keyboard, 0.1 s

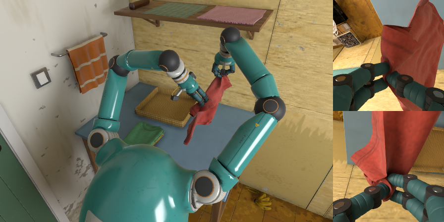R 237 496 931, 6 89 46, -97 -6 23, 0, tips 0 -5 142, 12 7 144, -12 6 144. L 117 513 741, 52 84 17, -54 16 83, 0, tips 0 6 143, 12 -7 145, -12 -7 145. Base. Camera 1718, -2 60 80, 100 4 0

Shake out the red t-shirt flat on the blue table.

-
